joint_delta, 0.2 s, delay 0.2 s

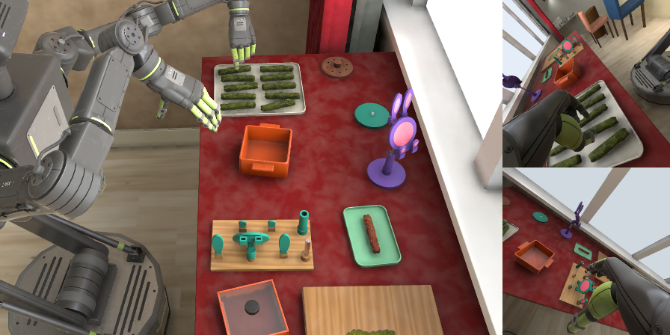R joints 124 18 -81 100 -92 98 -99, 427 3 323, 0 0 -100, 100 0 0, 96, tips 15 -12 123, 21 106 124, 4 106 125, -13 107 122, -28 104 102. L joints 57 60 -25 53 96 -109 -85, 455 498 77, -1 -5 -100, -23 97 -4, 14, tips 15 -26 124, 15 -67 125, 6 -44 74, -10 -40 66, -21 -39 60. Torso joints 316. Base. Camera 660 -815 1142, -8 64 -76, 99 12 0

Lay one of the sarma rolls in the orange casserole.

L508492487500480495461499t500500500i500500500m500500500r500500500l500500501 B500500500
